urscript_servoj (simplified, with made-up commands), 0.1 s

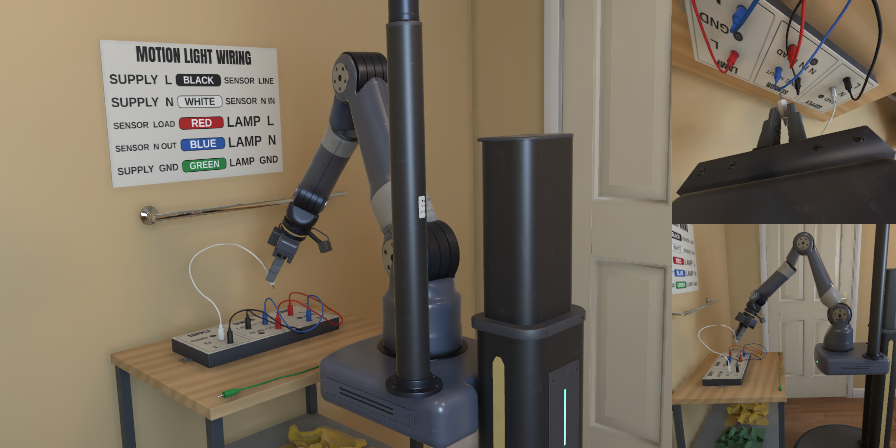R joints 10 33 99 40 25 -91, 565 -26 166, 49 19 -85, -68 69 -24, 13. Torso joints 486. Base. Camera -751 886 516, 75 -64 -15, -65 -76 -4
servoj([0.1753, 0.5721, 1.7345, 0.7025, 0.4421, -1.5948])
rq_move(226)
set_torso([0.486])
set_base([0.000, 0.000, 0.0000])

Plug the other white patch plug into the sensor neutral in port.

servoj([0.1719, 0.5680, 1.8232, 1.0776, 0.4496, -1.8455])
rq_move(254)
